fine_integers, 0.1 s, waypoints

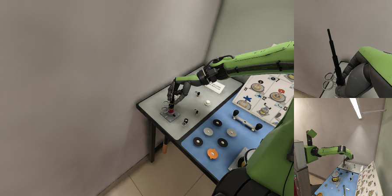R 461 -358 98, -20 62 -76, 95 30 0, 7, tips 15 31 124, 15 64 125, 6 43 74, -10 40 65. Base. Head -27 44. Camera 123 -64 537, 64 -32 -70, -46 -89 -2
46120,-35763,9762,-14905,-20331,-5444,729,1502,3134,12448,1518,6379,12533,639,4347,7426,-981,4009,6549,0,0,0,-4788,7662

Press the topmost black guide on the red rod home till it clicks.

46121,-35769,9757,-14908,-20329,-5443,0,1798,5494,11541,2022,3837,11527,639,4347,7126,-981,4009,6249,-3,0,3,-4753,7585
